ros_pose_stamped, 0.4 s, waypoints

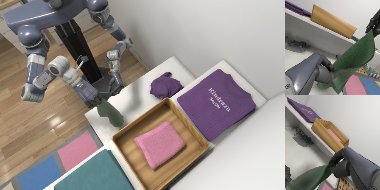R 588 -95 474, 21 5 -98, 94 26 22, 0, tips 14 43 122, 22 56 125, 4 56 125, -13 51 122, -27 53 109. L 519 -12 299, 31 -83 -46, -95 -32 -5, 0, tips 15 -35 125, 20 -50 125, 5 -50 126, -13 -47 122, -27 -49 109. Base. Camera 963 -87 1286, -30 21 -93, 58 81 0
right_pose: {position: {x: 0.5878, y: -0.0946, z: 0.4738}, orientation: {x: 0.603, y: 0.790, z: 0.086, w: 0.067}}
right_gripper: {position: 0.0000}
right_thumb: {thumb_x: 0.0145, thumb_y: 0.0428, thumb_z: 0.1224}
right_index: {index_x: 0.0216, index_y: 0.0565, index_z: 0.1255}
right_middle: {middle_x: 0.0041, middle_y: 0.0561, middle_z: 0.1248}
right_ring: {ring_x: -0.0126, ring_y: 0.0510, ring_z: 0.1218}
right_little: {little_x: -0.0273, little_y: 0.0529, little_z: 0.1095}
left_pose: {position: {x: 0.5193, y: -0.0120, z: 0.2989}, orientation: {x: 0.686, y: -0.508, z: 0.435, w: 0.286}}
left_gripper: {position: 0.0000}
left_thumb: {thumb_x: 0.0151, thumb_y: -0.0354, thumb_z: 0.1249}
left_index: {index_x: 0.0199, index_y: -0.0502, index_z: 0.1254}
left_middle: {middle_x: 0.0046, middle_y: -0.0499, middle_z: 0.1259}
left_ring: {ring_x: -0.0127, ring_y: -0.0471, ring_z: 0.1220}
left_little: {little_x: -0.0274, little_y: -0.0487, little_z: 0.1094}
base: {forward: 0.0000, left: 0.0000, turn_left: 0.000}

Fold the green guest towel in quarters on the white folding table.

right_pose: {position: {x: 0.5959, y: -0.1012, z: 0.4703}, orientation: {x: 0.603, y: 0.790, z: 0.087, w: 0.069}}
right_thumb: {thumb_x: 0.0171, thumb_y: 0.0586, thumb_z: 0.1155}
right_index: {index_x: 0.0203, index_y: 0.0450, index_z: 0.1214}
right_middle: {middle_x: 0.0044, middle_y: 0.0512, middle_z: 0.1226}
right_ring: {ring_x: -0.0126, ring_y: 0.0518, ring_z: 0.1218}
right_little: {little_x: -0.0272, little_y: 0.0547, little_z: 0.1095}
left_pose: {position: {x: 0.5374, y: 0.0240, z: 0.3201}, orientation: {x: 0.688, y: -0.573, z: 0.387, w: 0.221}}
left_gripper: {position: 0.0005}
left_thumb: {thumb_x: 0.0171, thumb_y: -0.0588, thumb_z: 0.1159}
left_index: {index_x: 0.0194, index_y: -0.0364, index_z: 0.1203}
left_middle: {middle_x: 0.0049, middle_y: -0.0433, middle_z: 0.1225}
left_ring: {ring_x: -0.0127, ring_y: -0.0470, ring_z: 0.1220}
left_little: {little_x: -0.0270, little_y: -0.0491, little_z: 0.1093}
base: {forward: -0.0006, left: 0.0001, turn_left: 0.000}
